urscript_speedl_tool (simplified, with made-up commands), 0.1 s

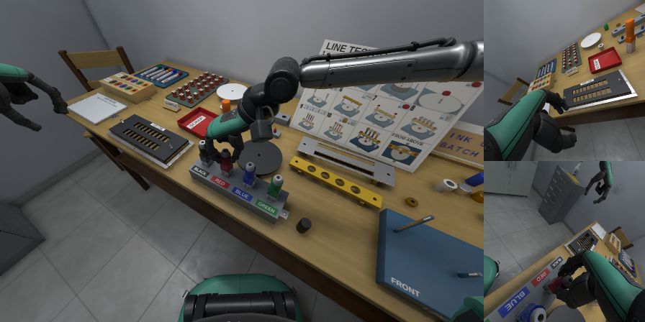R -39 313 263, 1 100 -2, -98 1 20, 19, tips 15 30 124, 24 62 125, 6 65 125, -10 40 60, -21 40 54. L -436 222 305, 0 100 0, -16 0 -99, 47, tips 15 -16 124, 24 -77 125, 7 -78 126, -10 -40 66, -21 -39 60. Base. Camera 427, 0 78 63, 100 -1 0

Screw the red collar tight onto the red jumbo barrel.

right: speedl(in_tool([0.005, 0.001, 0.000, -0.01, -0.05, 1.37]), a=5)
right: rq_move(244)
right: set_thumb([0.000, 0.000, 0.000])
right: set_index([0.000, 0.000, 0.000])
right: set_middle([0.000, 0.000, 0.000])
right: set_ring([0.001, 0.009, -0.015])
right: set_little([-0.002, 0.013, -0.020])
left: speedl(in_tool([0.000, 0.000, 0.000, 0.00, 0.00, 0.00]), a=5)
left: rq_move(131)
left: set_thumb([0.000, 0.000, 0.000])
left: set_index([0.000, 0.000, 0.000])
left: set_middle([0.000, 0.000, 0.000])
left: set_ring([0.000, 0.000, 0.000])
left: set_little([0.000, 0.000, 0.000])
set_base([0.000, 0.000, 0.00])
